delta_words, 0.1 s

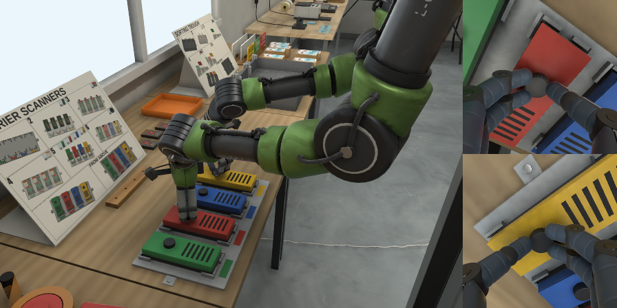R -43 570 871, 3 100 -3, 66 -4 -75, 13, tips 0 -16 144, 12 14 146, -12 15 146. L -103 570 690, 0 100 -4, -16 4 99, 13, tips 0 15 145, 12 -16 147, -12 -15 146. Base. Camera 623, 0 52 86, 100 0 0

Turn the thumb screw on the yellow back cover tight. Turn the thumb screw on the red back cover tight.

R right 1 away 2 tipaway 1 cw 33 close 13t500520490i500482492m500481492 L right 2 cw 32 close 13t500482492i500517494m500516494 B500500500
